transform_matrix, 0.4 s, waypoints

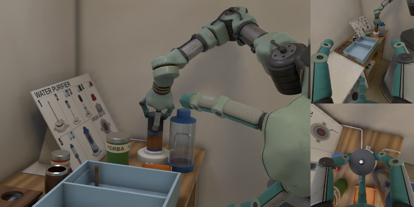R 120 -708 147, -20 -52 -83, -54 76 -35, 52, tips 0 -34 146, 29 17 146, -30 17 146. L 468 69 355, -13 -95 -28, -94 3 34, 142, tips 0 82 147, 71 -41 147, -71 -41 147. Base. Camera 781 390 498, -50 -84 -22, -86 50 4
right matrix: -0.815 -0.545 -0.198 0.120 -0.385 0.764 -0.518 -0.708 0.434 -0.345 -0.832 0.147; gripper: 0.052; thumb: 0.000 -0.034 0.146; index: 0.029 0.017 0.146; middle: -0.030 0.017 0.146
left matrix: 0.312 -0.941 -0.129 0.468 -0.305 0.029 -0.952 0.069 0.900 0.336 -0.278 0.355; gripper: 0.142; thumb: 0.000 0.082 0.147; index: 0.071 -0.041 0.147; middle: -0.071 -0.041 0.147
base: 0.000 0.000 0.000

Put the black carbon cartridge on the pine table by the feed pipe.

right matrix: -0.813 -0.546 -0.200 0.121 -0.382 0.761 -0.524 -0.708 0.439 -0.350 -0.828 0.167; gripper: 0.037; thumb: 0.000 -0.009 0.136; index: -0.001 -0.001 0.130; middle: 0.000 0.000 0.131
left matrix: 0.311 -0.942 -0.128 0.468 -0.303 0.029 -0.952 0.069 0.901 0.335 -0.277 0.355
